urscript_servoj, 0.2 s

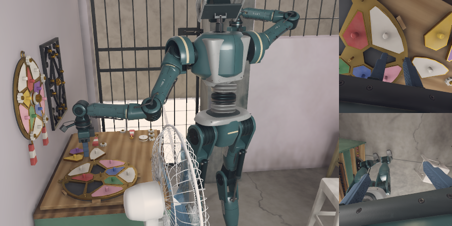R joints -3 113 32 128 -54 97 -132, 285 -304 455, 0 0 -100, 0 -100 0, 110. L joints -40 36 70 78 -131 94 16, 36 694 97, 0 0 -100, 97 -22 0, 34. Torso joints 491. Base. Camera -1290 934 753, 84 -42 -34, -45 -89 -1
servoj([-0.0440, 1.9650, 0.5668, 2.2344, -0.9409, 1.6961, -2.3118]) # right
rq_move(0) # right
servoj([-0.6929, 0.6264, 1.2245, 1.3572, -2.2821, 1.6442, 0.2875]) # left
rq_move(177) # left
set_torso([0.491])
set_base([0.000, 0.000, 0.0000])

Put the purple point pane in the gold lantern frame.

servoj([-0.0451, 1.9633, 0.5652, 2.2366, -0.9439, 1.6939, -2.3112]) # right
servoj([-0.6811, 0.6913, 1.0956, 1.3900, -2.2338, 1.6163, 0.0167]) # left
set_torso([0.492])
set_base([0.000, 0.000, 0.0002])
